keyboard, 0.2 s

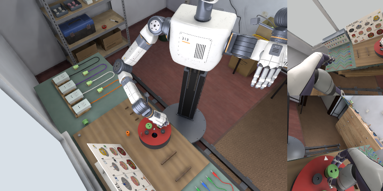R 29 1055 545, 0 100 0, 99 0 -17, 34, tips 15 20 124, 24 69 125, 7 69 125, -10 43 56, -22 42 51. L 422 609 523, 0 100 0, 46 0 89, 96, tips 15 12 123, 21 -106 124, 4 -106 125, -13 -107 122, -28 -104 102. Base. Camera 1177, -5 81 58, 100 7 0

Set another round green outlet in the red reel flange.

R> f1 s1 x15
